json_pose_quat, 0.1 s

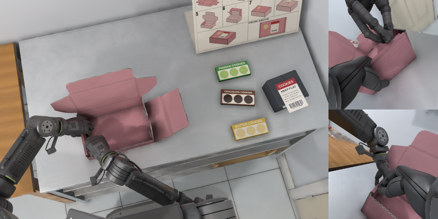R 396 104 89, 20 38 -90, 92 24 31, 0, tips 13 36 104, 18 43 106, 3 41 105, -11 42 102, -24 44 92. L 468 119 18, 0 -5 -100, -1 100 -5, 7, tips 13 -31 104, 18 -50 105, 3 -50 103, -10 -50 100, -23 -51 91. Base. Camera 83 -89 1402, 28 -7 -96, -23 -97 0
{"right": {"position": [0.396, 0.104, 0.089], "rotation": [0.030, -0.577, -0.787, -0.217], "gripper": 0.000, "thumb": [0.013, 0.036, 0.104], "index": [0.018, 0.043, 0.106], "middle": [0.003, 0.041, 0.105], "ring": [-0.011, 0.042, 0.102], "little": [-0.024, 0.044, 0.092]}, "left": {"position": [0.468, 0.119, 0.018], "rotation": [0.002, -0.004, 1.000, -0.025], "gripper": 0.007, "thumb": [0.013, -0.031, 0.104], "index": [0.018, -0.050, 0.105], "middle": [0.003, -0.050, 0.103], "ring": [-0.010, -0.050, 0.100], "little": [-0.023, -0.051, 0.091]}, "base": [0.000, 0.000, 0.000]}

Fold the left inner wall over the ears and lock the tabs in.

{"right": {"position": [0.399, 0.088, 0.103], "rotation": [0.031, -0.574, -0.789, -0.216], "gripper": 0.001, "thumb": [0.013, 0.030, 0.105], "index": [0.018, 0.048, 0.107], "middle": [0.003, 0.050, 0.107], "ring": [-0.012, 0.051, 0.104], "little": [-0.026, 0.052, 0.094]}, "left": {"position": [0.469, 0.120, 0.016], "rotation": [-0.001, -0.004, 1.000, -0.026], "gripper": 0.009, "thumb": [0.013, -0.030, 0.104], "index": [0.018, -0.052, 0.105], "middle": [0.003, -0.052, 0.103], "ring": [-0.010, -0.052, 0.100], "little": [-0.023, -0.054, 0.091]}}
